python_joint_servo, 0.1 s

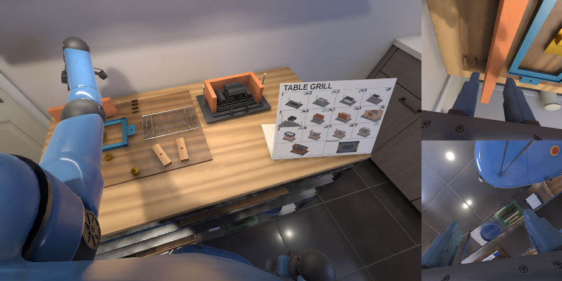R joints -1 -44 143 0 -99 1, 174 -214 780, 0 0 -100, 0 100 0, 94. L joints 37 66 36 -28 -98 79, 558 707 997, -24 40 -88, -86 -51 0, 38. Torso joints 613. Base. Camera 101 17 1529, 57 14 -81, 24 -97 0
right.servo_j([-0.014, -0.767, 2.498, 0.003, -1.731, 0.014])
right.gripper.move(0.094)
left.servo_j([0.648, 1.155, 0.627, -0.486, -1.703, 1.372])
left.gripper.move(0.038)
torso.move(0.613)
base.move(0.000, 0.000, 0.000)

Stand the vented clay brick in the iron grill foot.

left.servo_j([0.648, 1.152, 0.617, -0.486, -1.691, 1.379])
